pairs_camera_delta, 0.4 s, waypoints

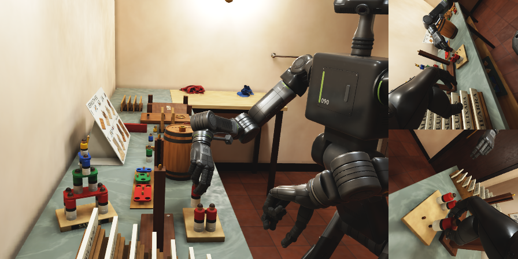R 8 184 1128, -35 93 9, 30 21 -93, 24, tips 16 27 124, 25 65 126, 7 65 125, -10 43 56, -22 42 51. L 181 221 776, -40 89 22, 36 38 -85, 42, tips 15 -18 125, 24 -75 125, 6 -76 126, -10 -40 66, -21 -40 59. Base. Camera 602, 5 -96 -28

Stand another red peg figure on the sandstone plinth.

R: position x=-1 y=+15 z=+5 rotation rx=-0.2 ry=+0.2 rz=-0.4 grip=-14 thumb thumb_x=+1 thumb_y=+13 thumb_z=-3 index index_x=-2 index_y=-6 index_z=-2 middle middle_x=+0 middle_y=-6 middle_z=-2 ring ring_x=+0 ring_y=+0 ring_z=+0 little little_x=+0 little_y=+0 little_z=+0 | L: position x=+0 y=+0 z=+0 rotation rx=-0.1 ry=+0.0 rz=+0.0 grip=+1 thumb thumb_x=+0 thumb_y=+1 thumb_z=+0 middle middle_x=+0 middle_y=+0 middle_z=+0 ring ring_x=+0 ring_y=+0 ring_z=+0 little little_x=+0 little_y=+0 little_z=+0 | base forward=+0 left=+0 turn_left=+0.0
